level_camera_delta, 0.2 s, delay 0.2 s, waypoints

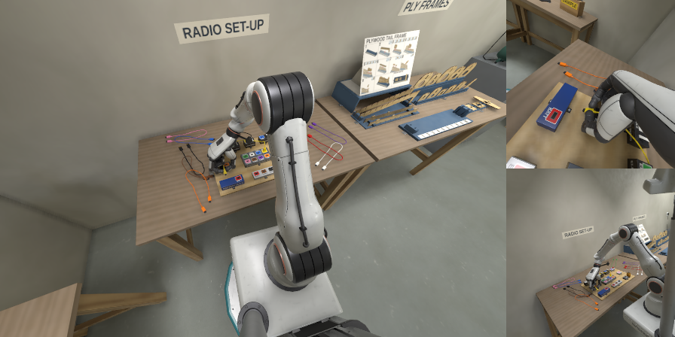R -141 694 480, 8 97 -21, -94 1 -35, 0, tips 26 51 155, 26 81 157, 9 63 93, -14 60 83, -31 58 75. Base. Camera 715, 0 81 58, 100 0 0

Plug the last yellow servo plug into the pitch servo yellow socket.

R498506503500500500501t500503499i500497499m500500501r500500500l500500499 B500500500
